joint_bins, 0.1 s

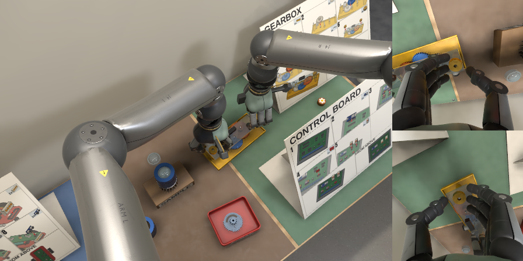R joints 84 9 -111 60 -68 6 -40, 618 -82 70, 0 0 -100, -100 -6 0, 33, tips 0 -27 145, 23 25 147, 0 24 146, -23 24 147. L joints 83 15 -106 78 -72 -3 67, 551 71 69, -1 0 -100, -7 100 0, 30, tips 0 25 145, 23 -22 146, 0 -23 146, -23 -22 147. Torso joints 813. Base. Camera 157 172 961, 45 -7 -89, -25 -97 -5

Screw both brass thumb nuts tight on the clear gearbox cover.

132 128 121 134 133 131 98 67 128 129 128 128 127 128 128 128 128 128 128 128 128 128 128 128 128 128 128 61 128 128 128 128 128 128 128 128 128 128 128 128 128 128 128 128
